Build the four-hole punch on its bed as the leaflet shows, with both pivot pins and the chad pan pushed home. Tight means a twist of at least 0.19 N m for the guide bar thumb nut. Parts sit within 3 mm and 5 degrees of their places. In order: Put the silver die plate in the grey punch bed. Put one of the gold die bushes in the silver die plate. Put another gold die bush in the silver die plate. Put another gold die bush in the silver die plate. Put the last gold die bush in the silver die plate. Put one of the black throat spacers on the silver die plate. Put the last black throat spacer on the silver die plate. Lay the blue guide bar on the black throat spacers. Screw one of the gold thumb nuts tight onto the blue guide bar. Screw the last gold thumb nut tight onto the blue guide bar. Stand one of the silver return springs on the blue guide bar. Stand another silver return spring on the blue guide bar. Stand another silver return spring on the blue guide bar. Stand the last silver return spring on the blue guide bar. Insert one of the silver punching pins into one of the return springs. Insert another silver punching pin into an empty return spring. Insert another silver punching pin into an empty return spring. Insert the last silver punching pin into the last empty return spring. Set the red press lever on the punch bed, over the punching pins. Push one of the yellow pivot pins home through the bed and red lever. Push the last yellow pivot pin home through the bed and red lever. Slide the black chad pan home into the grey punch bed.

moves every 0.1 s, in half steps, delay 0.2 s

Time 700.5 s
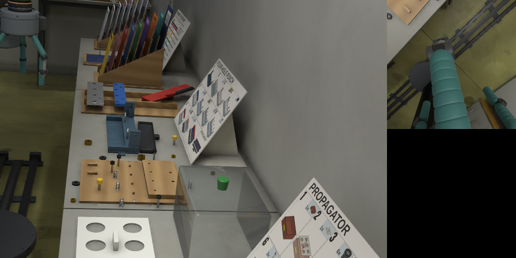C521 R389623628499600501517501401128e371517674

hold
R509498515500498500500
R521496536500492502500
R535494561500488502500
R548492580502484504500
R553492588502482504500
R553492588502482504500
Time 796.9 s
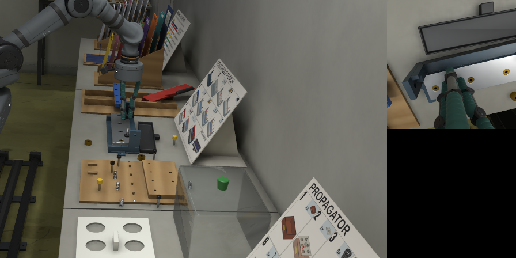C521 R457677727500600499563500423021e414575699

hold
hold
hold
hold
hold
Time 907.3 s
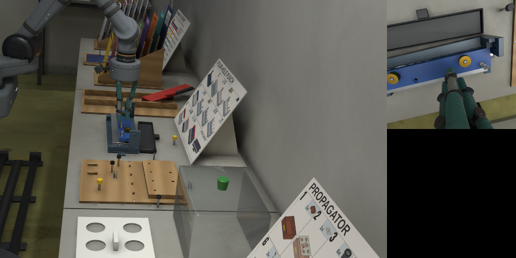C521 R457665695500600500564500423022e410556698

R508502400
R506512400
R508514400
R508514400
R506514398
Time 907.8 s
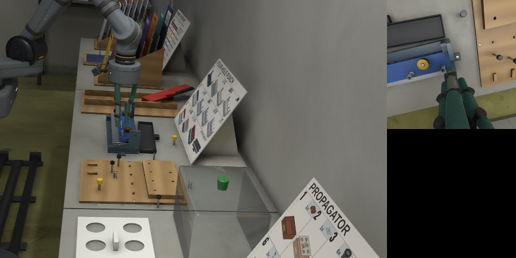C521 R459663668499600500564501423023e413555682

R506512400
R508512400
R508514400
R508514400
R506514400
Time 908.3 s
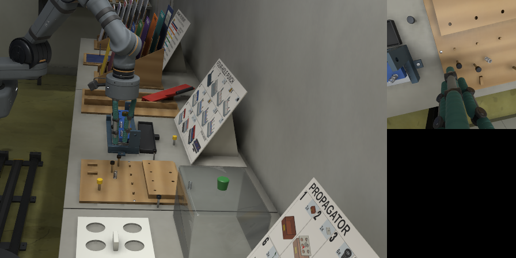C521 R460667643499600501564501423023e418558668

R505518406e515528439
R505528434
R503536466
R503524488
hold
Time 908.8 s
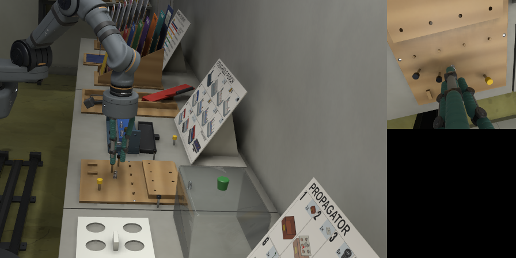C521 R462674620499600501564502423023e424566650

hold
hold
R500520500
R500538500
R500538500500502500500
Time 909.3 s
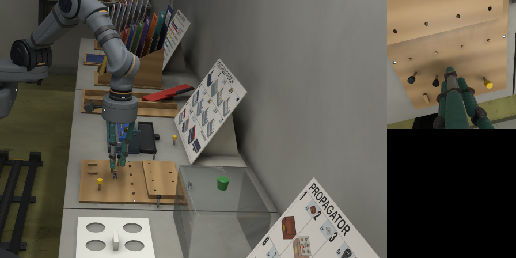C521 R462675620499600500564501423023e424566649

R500528500
R500514500
hold
hold
R500498502500500500484
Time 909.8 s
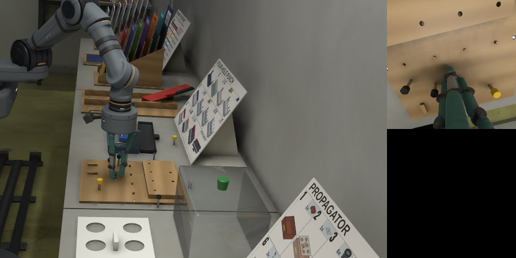C521 R462683620499600500563501422023e427570647

hold
R500500500
hold
hold
hold
hold
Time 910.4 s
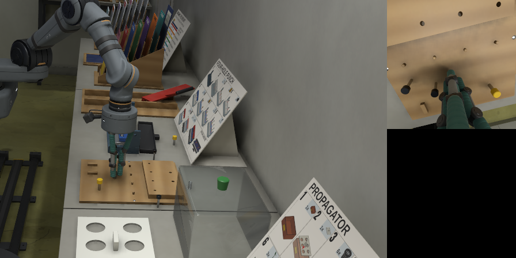C521 R462683620499600500563501422011e427570648

hold
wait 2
R500474500
R500444504
R496426524
R494426548500500500500
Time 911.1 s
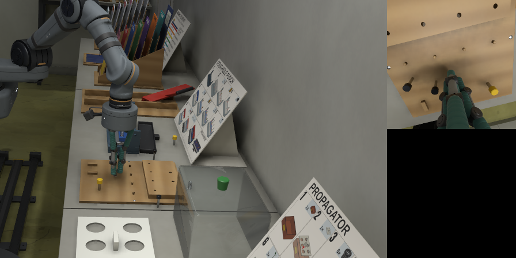C521 R462677620500600500563500422010e425567649

R494448576
R492476596
R490492604
R490494606
R490494606
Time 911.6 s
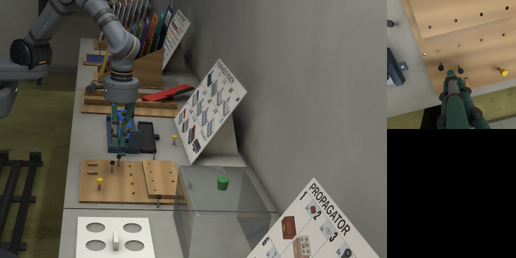C521 R460665641500600499563500423010e417558666

R492496606
R492496606
R492494604
R490496606
R490496604e479500563
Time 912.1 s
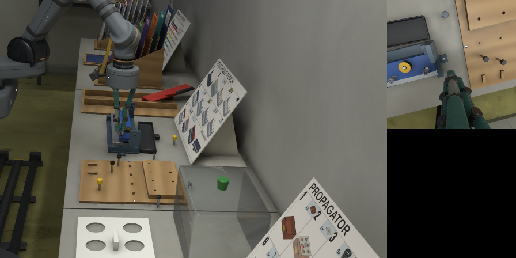C521 R458664666500600499563500422010e413555680

R490496606
R490494606
R492494606
R492498604502498500500
R492506598
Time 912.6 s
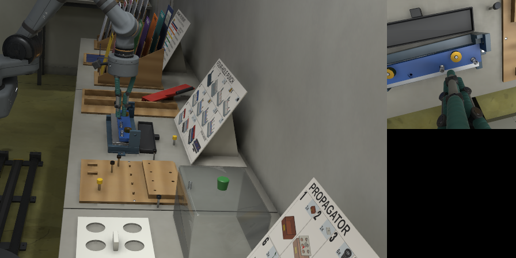C521 R455662695500600499563499422010e407554697

R493516588
R495532558
R498542528
R500528506
hold
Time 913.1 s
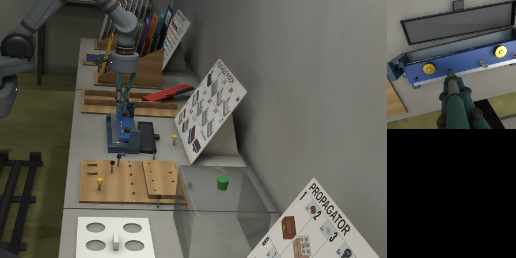C521 R453667717499600499564500423010e406557709

R498500498
hold
hold
R502508500
R502514500
